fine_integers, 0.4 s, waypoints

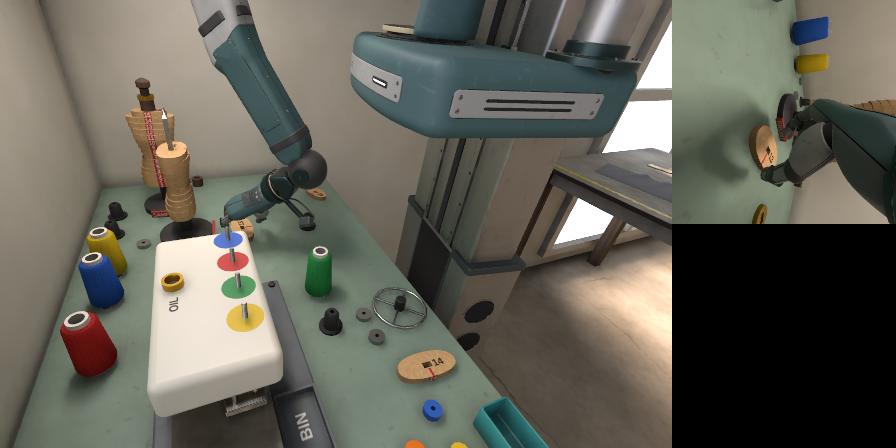R 340 -178 37, 11 -61 -78, 98 18 0, 40, tips 15 9 125, 15 84 125, 6 44 74. Base. Camera 306 511 478, -22 -81 -54, -97 22 7
33992,-17763,3717,16442,19682,-5749,3990,1485,915,12473,1501,8430,12537,582,4380,7399,0,0,0

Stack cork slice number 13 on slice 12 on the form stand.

34071,-17784,1605,16450,19688,-5751,3458,1485,1215,12473,1501,7930,12537,579,4386,7402,1,0,0
